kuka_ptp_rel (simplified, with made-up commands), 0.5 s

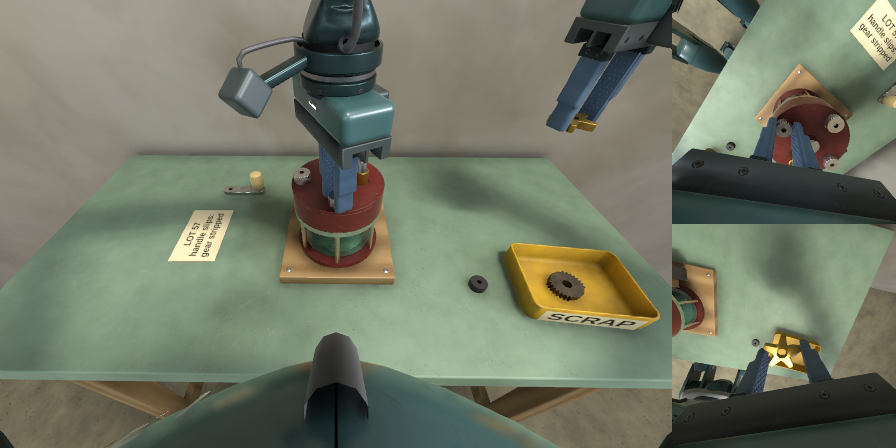R joints 125 53 -97 95 -67 110 -160, 429 -284 216, 0 0 -100, 41 -91 0, 44. L joints 127 15 -100 102 -55 84 17, 359 -1 153, 0 0 -100, 90 44 0, 21. Torso joints 248. Base. Head 0 46. Camera 110 0 357, 70 0 -72, 0 -100 0

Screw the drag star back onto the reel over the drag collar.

R: PTP_REL {A1 0.06, A2 0.00, A3 0.03, A4 -0.01, A5 0.04, A6 0.06, A7 0.01}
R: GRIP(34.2)
L: PTP_REL {A1 -8.19, A2 0.52, A3 9.14, A4 0.07, A5 -6.82, A6 7.23, A7 -58.90}
L: GRIP(0.3)
